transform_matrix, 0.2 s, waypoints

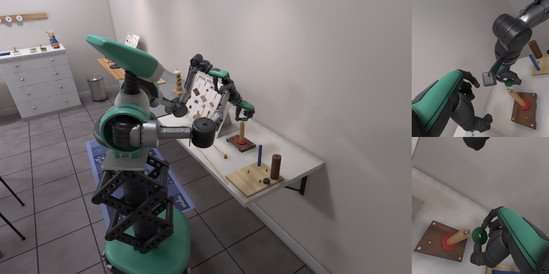R 583 121 173, 1 0 -100, 96 28 1, 20, tips 17 22 107, 17 69 108, 6 45 63, -10 43 56, -22 42 51. L 497 223 307, 31 -8 -95, -86 40 -31, 43, tips 15 -7 120, 15 -87 121, 6 -43 75, -10 -40 66, -21 -39 60. Base. Camera 295 -1117 840, 5 85 -52, 100 -9 -4
right matrix: -0.278 0.961 0.012 0.583 0.961 0.278 -0.001 0.121 -0.004 0.012 -1.000 0.173; gripper: 0.020; thumb: 0.017 0.022 0.107; index: 0.017 0.069 0.108; middle: 0.006 0.045 0.063; ring: -0.010 0.043 0.056; little: -0.022 0.042 0.051
left matrix: -0.400 -0.863 0.307 0.497 -0.915 0.396 -0.078 0.223 -0.054 -0.312 -0.948 0.307; gripper: 0.043; thumb: 0.015 -0.007 0.120; index: 0.015 -0.087 0.121; middle: 0.006 -0.043 0.075; ring: -0.010 -0.040 0.066; little: -0.021 -0.039 0.060
base: 0.000 0.000 0.000

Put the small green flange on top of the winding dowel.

right matrix: -0.278 0.961 0.013 0.583 0.961 0.278 0.001 0.122 -0.003 0.013 -1.000 0.172; gripper: 0.005; thumb: 0.017 0.028 0.105; index: 0.018 0.063 0.105; little: -0.021 0.042 0.051
left gripper: 0.044; thumb: 0.016 -0.006 0.120; index: 0.015 -0.088 0.121; middle: 0.006 -0.044 0.075; little: -0.020 -0.039 0.060
